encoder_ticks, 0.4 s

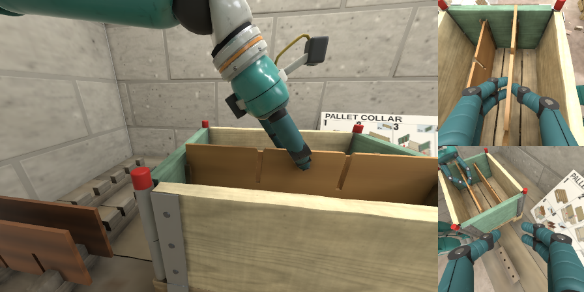R joints 44 120 -48 99 -24 58 -162, 407 -440 1099, 39 54 -74, 81 -58 0, 34, tips 0 -26 145, 12 25 147, -12 25 147. L joints 93 40 -77 105 -87 50 -102, 405 -104 986, 2 -58 -81, -100 7 -7, 0, tips 0 7 144, 12 -10 146, -12 -10 146. Torso joints 482. Base. Head 3 20. Camera 201 5 1078, 94 5 -34, 5 -100 0
2553,3410,1504,3175,1779,2712,207,34,0,-26,145,12,25,147,-12,25,147,3107,2506,1175,3247,1062,2611,885,0,0,7,144,12,-10,146,-12,-10,146,482,0,0,2048,2081,2276

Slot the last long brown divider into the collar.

2555,3414,1503,3176,1783,2711,204,34,0,-27,146,12,25,147,-12,26,147,3084,2495,1138,3242,1024,2573,886,0,0,-21,126,12,16,132,-12,16,131,481,0,0,2048,2080,2276
